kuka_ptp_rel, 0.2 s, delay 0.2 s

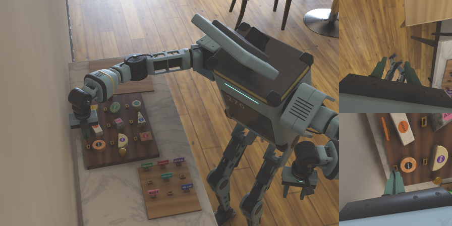R joints 109 38 -78 49 -99 94 130, 643 -415 104, 0 0 -100, -86 51 0, 3. L joints -27 92 67 132 101 -101 -98, 328 392 182, 0 0 -100, 59 -81 0, 48. Torso joints 428. Base. Camera 1306 750 1441, -52 -52 -68, -72 70 1

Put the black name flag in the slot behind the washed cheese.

R: PTP_REL {A1 -0.36, A2 0.01, A3 -0.02, A4 0.11, A5 -0.03, A6 -0.34, A7 0.10}
R: GRIP(0.0)
